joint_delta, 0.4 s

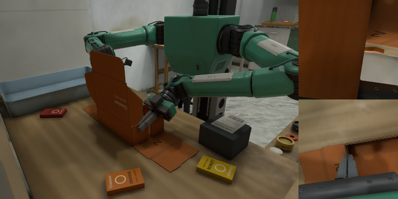R joints 86 20 -87 90 101 -97 71, 545 -30 63, -27 -1 -96, 0 100 0, 2. L joints 85 50 -106 127 8 -74 98, 614 195 64, 90 -1 -44, 1 100 -1, 2. Torso joints 503. Base. Camera 976 649 423, -60 -68 -41, -74 67 -2

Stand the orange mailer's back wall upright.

R509500506504500499510524 L501500499497512509497498 B500500500
